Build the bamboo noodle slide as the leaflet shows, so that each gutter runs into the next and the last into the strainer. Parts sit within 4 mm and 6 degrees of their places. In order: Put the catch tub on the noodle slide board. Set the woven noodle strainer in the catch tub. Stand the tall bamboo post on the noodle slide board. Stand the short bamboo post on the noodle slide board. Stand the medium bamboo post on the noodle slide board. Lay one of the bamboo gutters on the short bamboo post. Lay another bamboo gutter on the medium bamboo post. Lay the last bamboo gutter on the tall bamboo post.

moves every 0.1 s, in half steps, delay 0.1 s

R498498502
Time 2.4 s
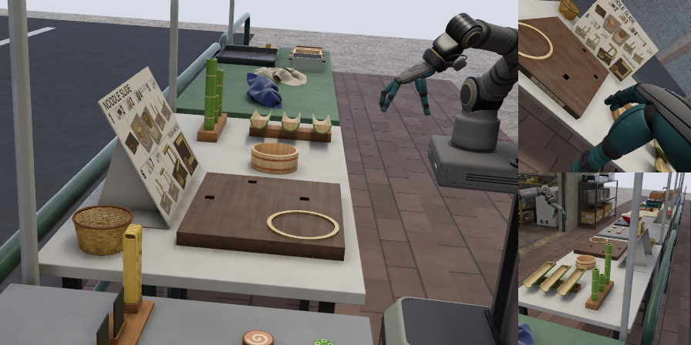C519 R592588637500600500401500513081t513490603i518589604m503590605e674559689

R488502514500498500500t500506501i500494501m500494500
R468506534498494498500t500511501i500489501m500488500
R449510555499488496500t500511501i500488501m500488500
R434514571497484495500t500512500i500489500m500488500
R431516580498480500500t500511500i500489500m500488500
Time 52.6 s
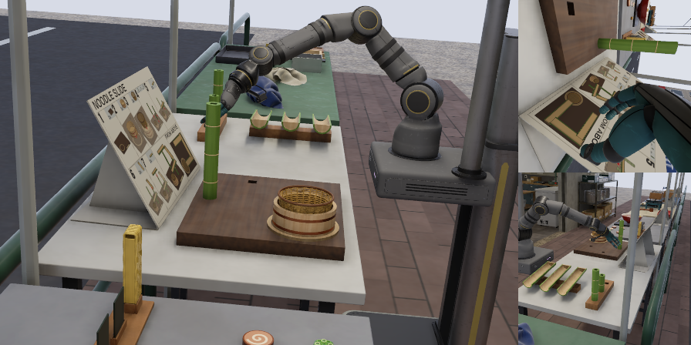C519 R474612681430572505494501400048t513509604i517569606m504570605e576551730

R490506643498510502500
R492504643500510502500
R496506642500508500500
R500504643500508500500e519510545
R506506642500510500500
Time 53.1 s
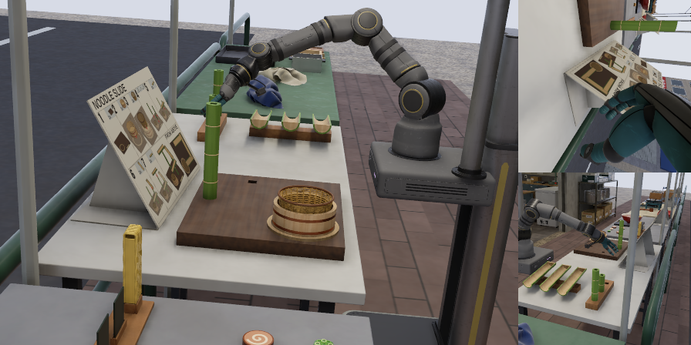C519 R473613711430571509487500401048t513509604i517569606m504570605e580554744

R510504643500510500500
R517504641500510500500
R525504640500510500500
R534504636500510500500
R540502636500510500500
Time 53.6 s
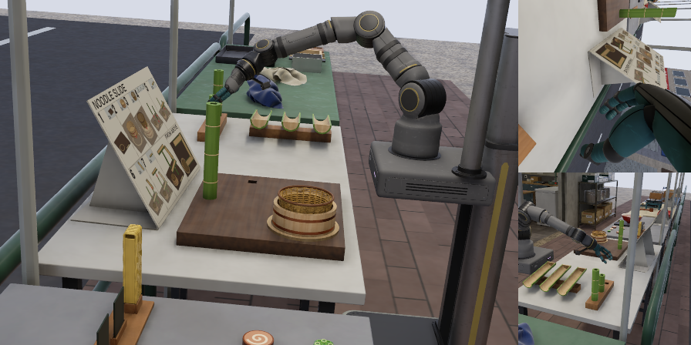C519 R477614745431571514480500402048t513509604i517569606m504570605e587557755

R543506634500510500500
R537510633500510500500
R516518614
R497524589500506500500
R489522553
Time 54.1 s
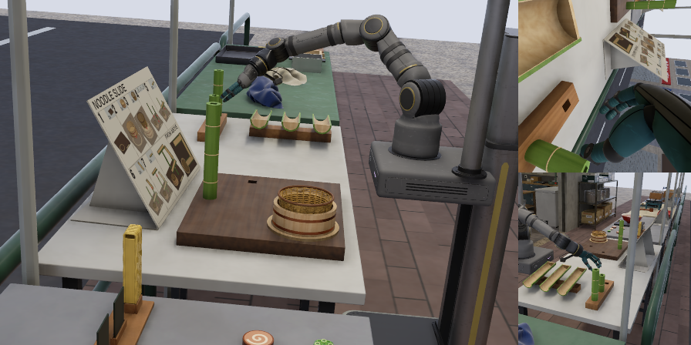C519 R484616770432571518474500404048t513509604i517569606m504570605e591560761

hold
hold
hold
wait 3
R498498500
hold
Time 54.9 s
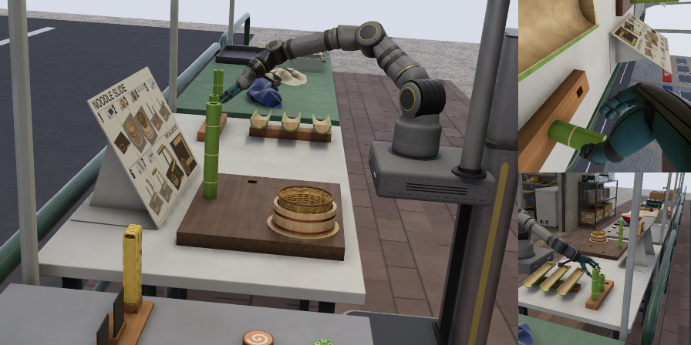C519 R483619776432571519472500404048t513509604i517569606m504570605e589565762

hold
hold
R485506501
R472512504
R459518508
R457518509500500502500
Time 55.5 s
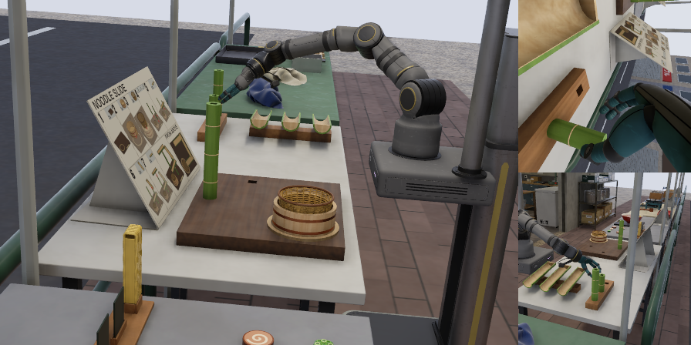C519 R481619777432571519472500404048t513509604i517569606m504570605e587566762

R461514510
R468510507
R480506506
hold
R498500502
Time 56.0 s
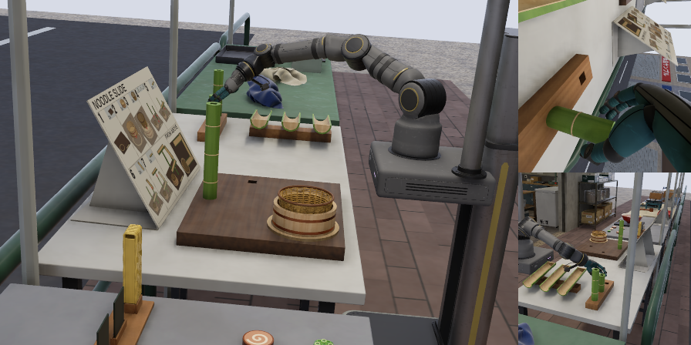C519 R473622779432571519472499404048t513509604i517569606m504570605e579575761

hold
hold
Rt501512500i500488500m500488500
hold
hold
hold
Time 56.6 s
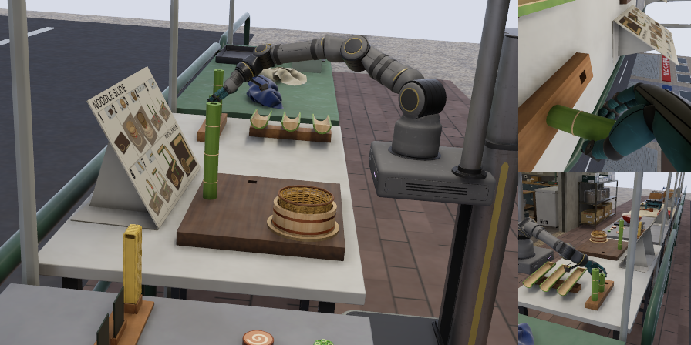C519 R473622779432570519472499404033t513516604i517561606m504562606e579575761

Rt501505500i501497499
Rt501507500i501495499m499498500
Rt501509499i501494498m499497499
Rt501511498i500493497m499496499
Rt501512498i499492498m500495499
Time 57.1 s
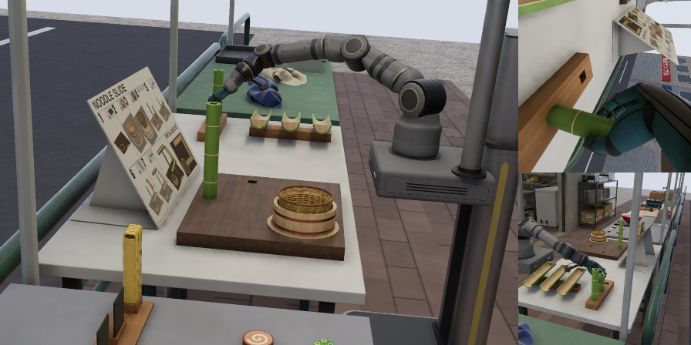C519 R473622779432570519472499404027t514519605i519559606m503559606e579575761

Rt501513497i498491498
hold
hold
R500482500
R500466500
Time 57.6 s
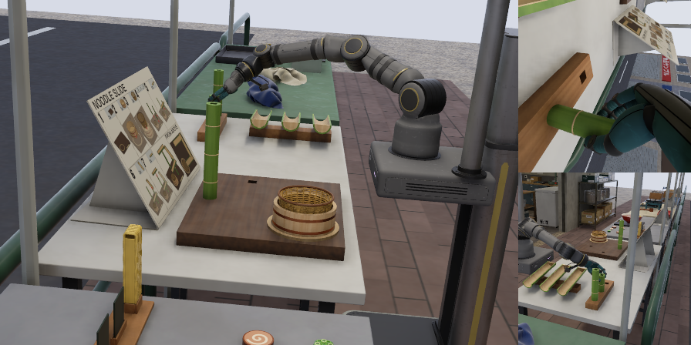C519 R473622779432570519472499404026t514520605i517559605m503558606e579575761

R500450500
R500448500
R500462498
hold
hold
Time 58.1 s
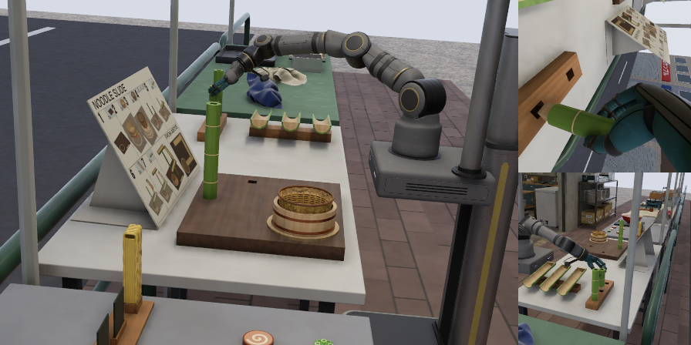C519 R473614779432570519472499404026t514520605i517559605m503558606e579572759

R500498500
hold
R498496498
R499480487500496500500
R498462469500492500500
R497456436500484500500
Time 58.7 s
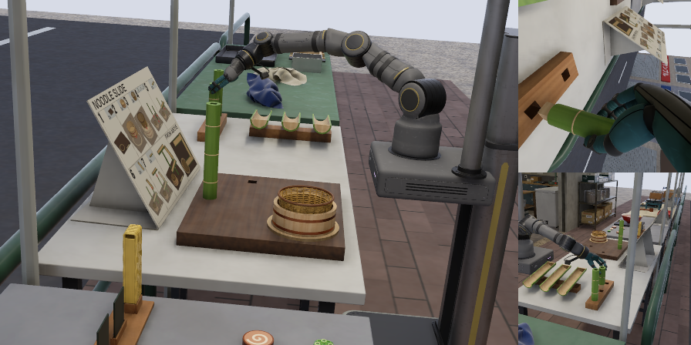C519 R473612778431570518473499404026t514520605i517559605m503558606e579572759

R494462405500478500500
R493476380500472498500
R494486368500470500500
R496494364500470500500
R500498365500468500500
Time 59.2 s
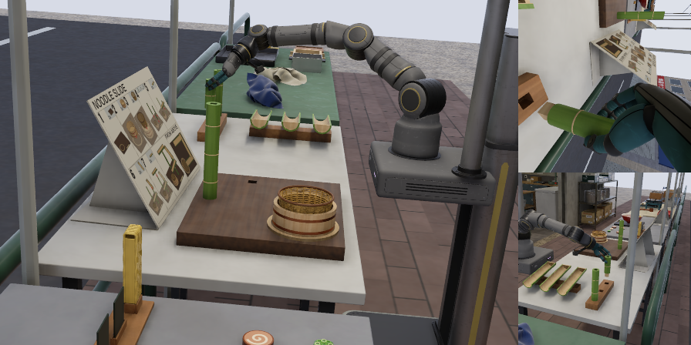C519 R471606753429571505492500400026t514520605i517559605m503558606e579565754

R506498366500468500500
R512500368500468500500
R520500367500468500500
R526500369500466500500
R534502370500466500500
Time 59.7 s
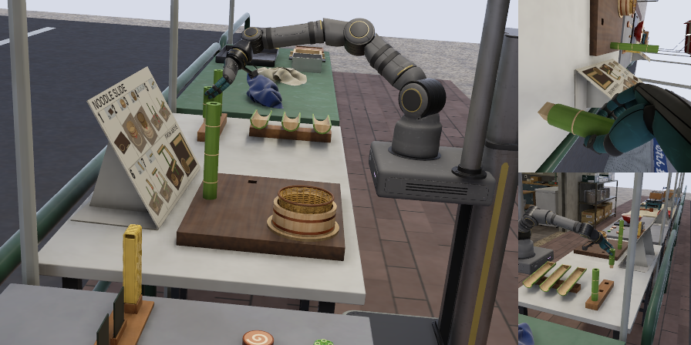C519 R473606724430570489516500401026t514520605i517559605m503558606e577561748

R538500371500466500500
R542500372500466500500
R546500373500466500500
R549500376500466500500
R551500376500466500500
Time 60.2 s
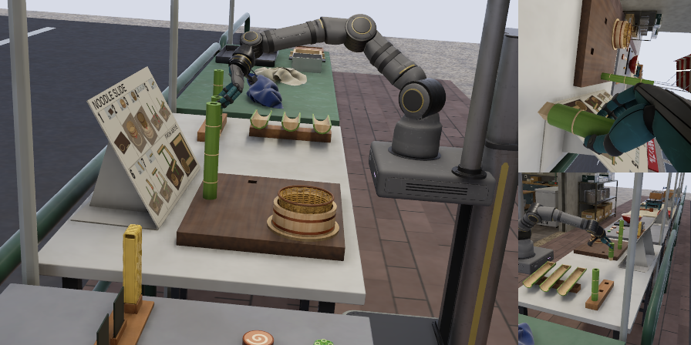C519 R481606698434570474537501407026t514520605i517559605m503557606e576558744

R555500379500466500500
R557500379500466500500
R561500380500466500500e488492461
R562500382500466500500
R564500383500464500500
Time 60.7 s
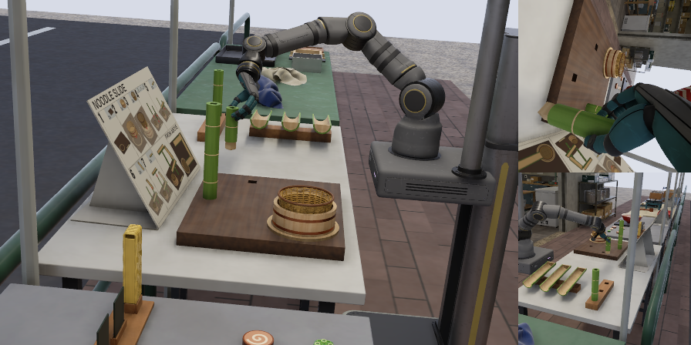C519 R492607671442570459559501419026t514520605i517559605m503557606e574557738

R568500386500464500500
R573500389500464500500
R577500392500464500500
R583500397500464500500
R589500400500464500500
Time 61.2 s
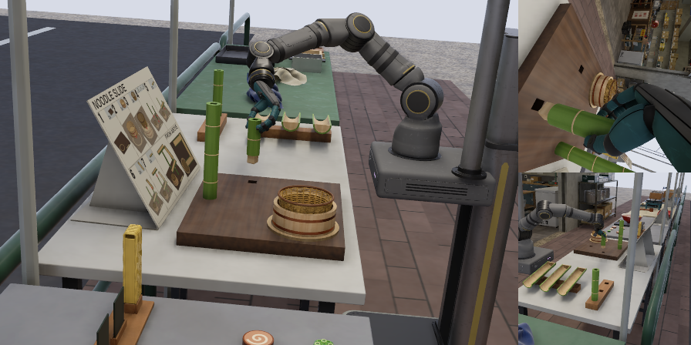C519 R507607646455570445578501438026t514520605i517559605m503557606e571556730

R595500408500464500500
R601502413500464500500
R599508419500466500500
R596516425500468500500
R576528441500474500500
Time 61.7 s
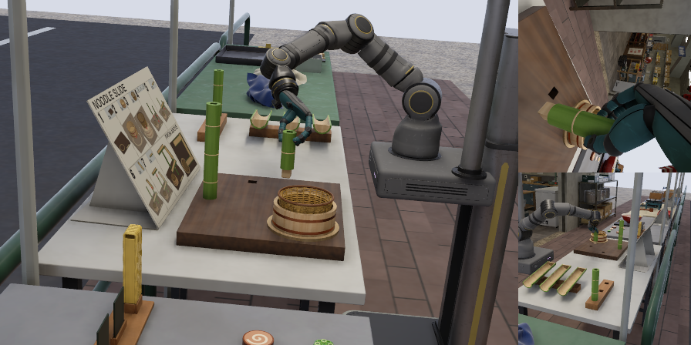C519 R527608626470571436591502460026t514520605i517559605m503557606e569556721

R554536458500480500500
R529530480
R514516493
hold
hold
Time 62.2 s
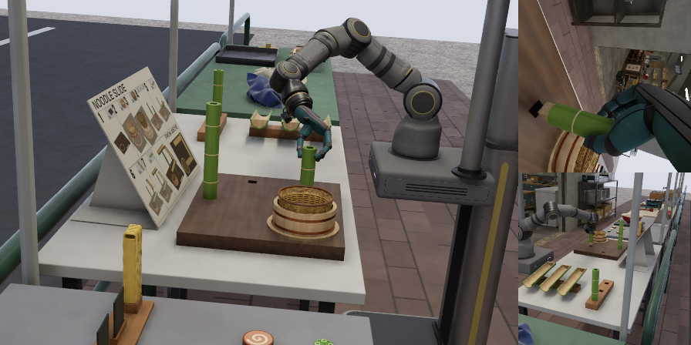C519 R537614619478571433595502470026t514520605i517559605m503557606e567559717

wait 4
R499498504
hold
hold
hold
R498502502
R498506500498500500500
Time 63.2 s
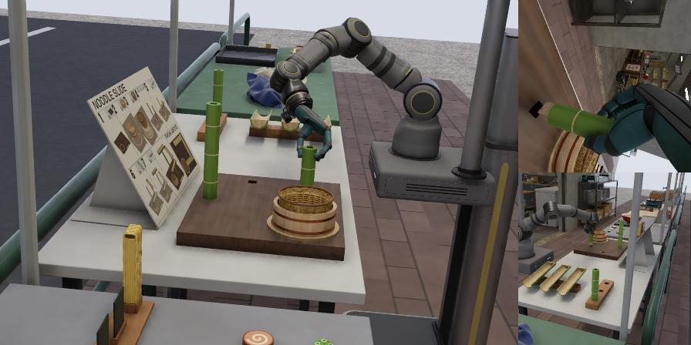C519 R537614619477571433595502470026t514520605i517559605m503557606e567559717

R498510500
R498510500
R500510502
R500510502
R500508502
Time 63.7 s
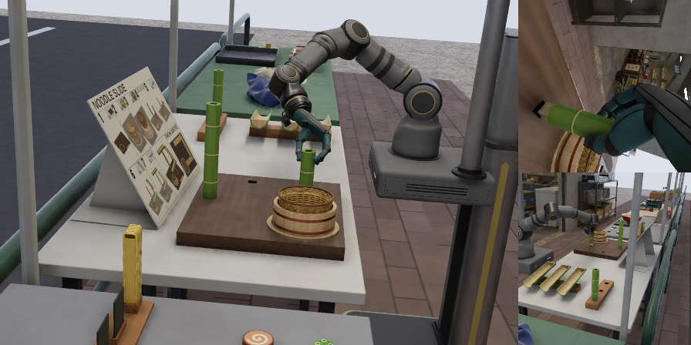C519 R536616619478570432595501470026t514520605i517559605m503557606e566560717

R500508502
R500510502
R500510502
hold
hold
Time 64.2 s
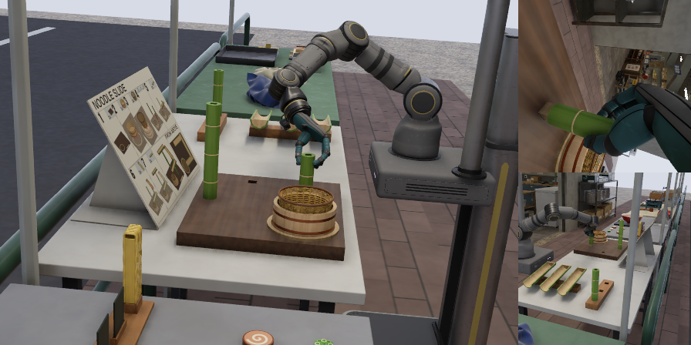C519 R536618619478570432595501470026t514520605i517559605m503557606e565561717

hold
hold
R502510502
R502520502
R500526502500498500500
R500522502
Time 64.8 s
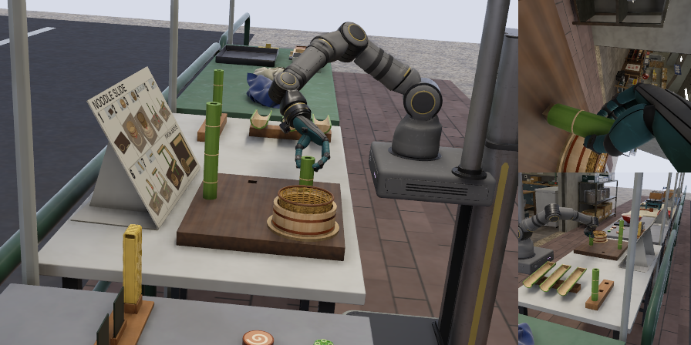C519 R536620619478570432595501470026t514520605i517559605m503557606e565562717

hold
hold
hold
hold
Rt497486499i500513500m500513500
Rt497481499i499516500m500514500
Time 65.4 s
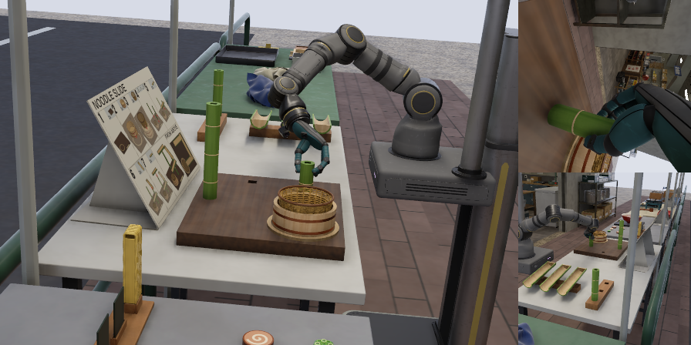C519 R536623619478570432596502471026t514519605i517559605m503558606e564563717

Rt497480498i499516499m500514499
Rt498489499i500509499m500508499
Rt499499500i501500500m500501500
Rt500506500i501496500m501498500
Rt501507500
